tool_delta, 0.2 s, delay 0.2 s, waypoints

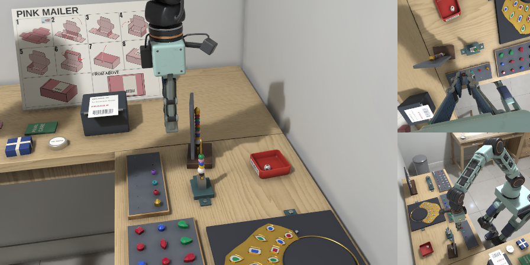R -67 442 766, -1 100 0, 16 0 -99, 11. Base. Camera 594, -1 52 85, 100 2 0

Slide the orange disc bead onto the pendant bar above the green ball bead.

R550549475500501500495 B500500500
